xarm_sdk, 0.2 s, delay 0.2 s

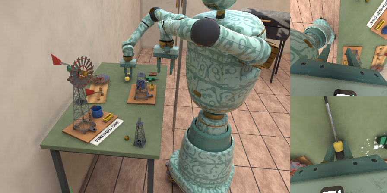R 284 -591 24, -1 0 -100, -83 55 0, 26. L 326 -64 277, 1 1 -100, 71 -71 0, 50. Base. Camera 895 768 729, -42 -75 -51, -88 48 0
right.set_servo_cartesian([284.1, -590.9, 23.9, 179.8, -0.3, -123.4])
right.set_gripper_position(203)
left.set_servo_cartesian([325.9, -64.5, 276.6, -179.8, -0.9, 44.9])
left.set_gripper_position(384)
base.move(0.0, 0.0, 0.0)

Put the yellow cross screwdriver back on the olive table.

right.set_servo_cartesian([284.6, -591.4, 15.0, 180.0, -0.4, -123.4])
right.set_gripper_position(0)
left.set_servo_cartesian([325.9, -64.2, 276.6, -179.8, -0.9, 44.9])
base.move(0.0, 0.1, 0.0)
